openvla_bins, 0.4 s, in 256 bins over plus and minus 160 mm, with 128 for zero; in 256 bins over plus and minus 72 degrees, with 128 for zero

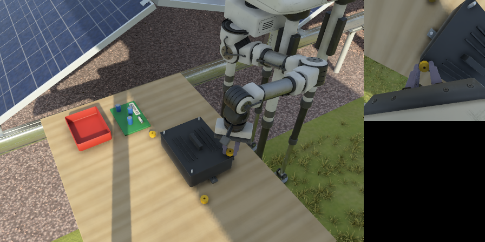R 160 98 1073, 0 71 70, -98 -15 15, 24. Base. Camera 914, 0 -71 -70

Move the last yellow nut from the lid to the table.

128 128 128 128 64 65 35 128 128 128
